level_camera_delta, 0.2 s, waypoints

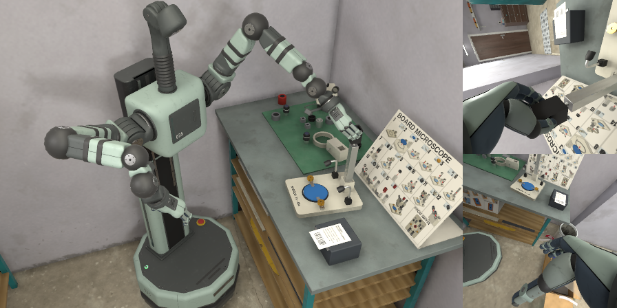R -215 955 884, -32 88 36, 93 35 -3, 81, tips 13 -10 103, 18 89 104, 3 90 105, -11 90 102. L 385 920 1200, 71 69 11, -11 -5 99, 29, tips 14 -18 104, 18 -60 105, 3 -59 105, -10 -59 102. Base. Camera 1209, -2 64 77, 100 4 0

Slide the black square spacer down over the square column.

R500500500500500500500t500500500i500500500m500500500r500500500 L503512498500499500485t500470489i499518495m500510497r500505499 B500500500
